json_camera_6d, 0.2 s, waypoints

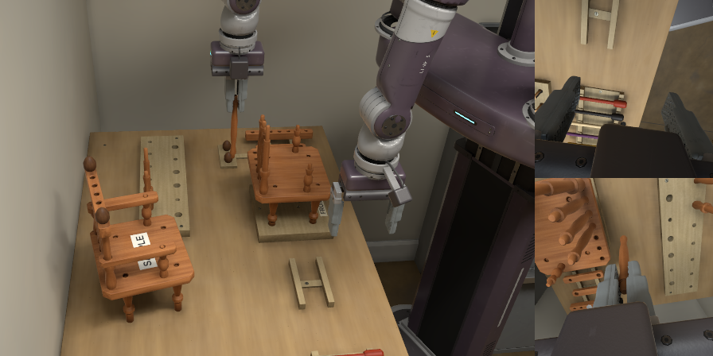R -63 -145 1250, -7 79 61, -99 3 -15, 11. L 161 79 1095, -6 79 61, 99 -3 14, 90. Base. Camera 925, 6 -79 -61
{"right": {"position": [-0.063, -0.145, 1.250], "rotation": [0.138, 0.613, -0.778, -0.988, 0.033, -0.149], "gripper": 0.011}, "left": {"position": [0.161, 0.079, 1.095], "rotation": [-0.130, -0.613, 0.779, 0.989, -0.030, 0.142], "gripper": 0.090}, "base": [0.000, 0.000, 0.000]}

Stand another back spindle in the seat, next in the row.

{"right": {"position": [-0.021, -0.144, 1.257], "rotation": [0.138, 0.611, -0.779, -0.989, 0.044, -0.141], "gripper": 0.000}, "left": {"position": [0.161, 0.079, 1.095], "rotation": [-0.130, -0.613, 0.780, 0.989, -0.029, 0.142], "gripper": 0.090}, "base": [0.000, 0.000, 0.001]}
